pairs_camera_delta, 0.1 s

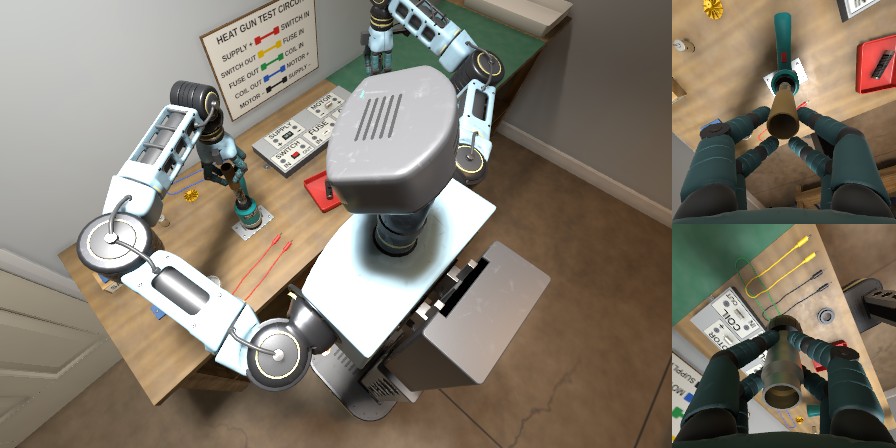R 119 -455 927, 1 49 87, 23 85 -48, 7, tips 19 -12 130, 19 11 129, -19 11 129, -19 -12 129. L -270 -123 782, -1 50 86, 95 -26 16, 24, tips 18 20 131, 19 -21 131, -19 -13 129, -19 13 129. Base. Camera 887, -1 -49 -87

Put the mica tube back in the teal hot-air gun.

R: position x=+0 y=+0 z=-1 rotation rx=+0.1 ry=+0.0 rz=+0.0 grip=-7 thumb thumb_x=-1 thumb_y=+9 thumb_z=-4 index index_x=+0 index_y=-17 index_z=-8 middle middle_x=+0 middle_y=-17 middle_z=-8 ring ring_x=+0 ring_y=+19 ring_z=-10 | L: position x=+0 y=+4 z=+5 grip=-15 thumb thumb_x=+0 thumb_y=-6 thumb_z=-2 index index_x=+0 index_y=+9 index_z=-2 middle middle_x=+0 middle_y=+0 middle_z=+0 ring ring_x=+0 ring_y=+0 ring_z=+0 | base forward=+0 left=+0 turn_left=+0.0
